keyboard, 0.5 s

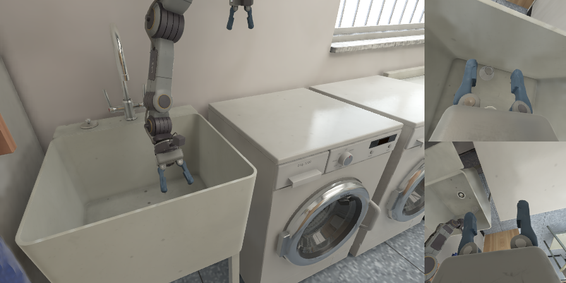R 101 48 936, 0 100 0, 93 0 38, 72. L -105 413 501, 31 70 -64, -90 0 -44, 60. Camera 1244, -1 49 87, 100 2 0

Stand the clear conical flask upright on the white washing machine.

R> f50 L> d1 f51
